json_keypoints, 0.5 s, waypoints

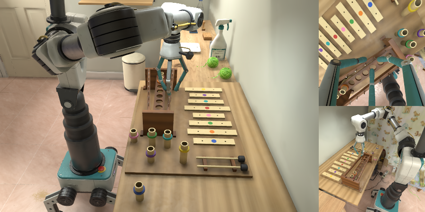R 452 -111 174, 0 0 -100, -93 -36 0, 34, tips 0 -23 199, 20 12 199, -20 12 199. Base. Camera 433 -977 699, -2 82 -57, 100 3 0
{"arm": {"points": [452.3, -110.8, 294.0, 477.7, -101.1, 174.1, 427.2, -120.8, 174.0], "thumb": [0.0, -23.3, 199.4], "index": [20.4, 12.0, 199.0], "middle": [-20.3, 12.1, 199.2]}, "base": [0.0, 0.0, 0.000]}

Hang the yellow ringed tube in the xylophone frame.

{"arm": {"points": [494.7, -309.1, 266.7, 520.0, -300.1, 146.7, 469.6, -319.8, 146.8], "thumb": [0.0, -22.9, 199.5], "index": [20.4, 12.2, 199.0], "middle": [-20.1, 11.7, 199.1]}, "base": [0.0, 0.1, 0.000]}
